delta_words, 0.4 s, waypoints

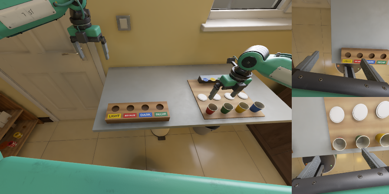R 380 426 370, -1 100 1, 99 1 14, 110. L -238 274 483, 0 100 0, 100 0 -9, 110. Base. Camera 581, 0 76 65, 100 0 0

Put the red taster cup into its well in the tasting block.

R left 1 down 10 tipaway 0 close 21 L right 0
